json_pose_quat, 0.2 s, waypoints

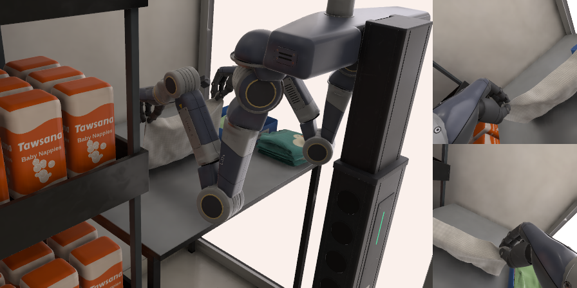R 440 -44 1021, 28 25 -93, 96 1 29, 0, tips 16 45 122, 21 56 126, 4 54 124, -13 50 122, -28 52 109. L 438 231 1017, 31 -3 -95, -95 9 -31, 0, tips 17 -45 122, 22 -56 125, 4 -55 124, -13 -51 122, -27 -53 109. Base. Camera -556 1014 1560, 61 -66 -44, -71 -70 6
{"right": {"position": [0.440, -0.044, 1.021], "rotation": [0.015, 0.677, 0.710, 0.193], "gripper": 0.000, "thumb": [0.016, 0.045, 0.122], "index": [0.021, 0.056, 0.126], "middle": [0.004, 0.054, 0.124], "ring": [-0.013, 0.050, 0.122], "little": [-0.028, 0.052, 0.109]}, "left": {"position": [0.438, 0.231, 1.017], "rotation": [0.104, -0.663, 0.732, -0.116], "gripper": 0.000, "thumb": [0.017, -0.045, 0.122], "index": [0.022, -0.056, 0.125], "middle": [0.004, -0.055, 0.124], "ring": [-0.013, -0.051, 0.122], "little": [-0.027, -0.053, 0.109]}, "base": [0.000, 0.000, 0.000]}

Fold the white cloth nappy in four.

{"right": {"position": [0.419, -0.045, 1.006], "rotation": [-0.002, 0.678, 0.714, 0.174], "thumb": [0.017, 0.059, 0.116], "index": [0.020, 0.043, 0.120], "middle": [0.004, 0.050, 0.123], "little": [-0.028, 0.053, 0.109]}, "left": {"position": [0.417, 0.231, 1.003], "rotation": [0.087, -0.665, 0.735, -0.096], "thumb": [0.017, -0.056, 0.117], "index": [0.020, -0.045, 0.121], "middle": [0.004, -0.051, 0.123]}}
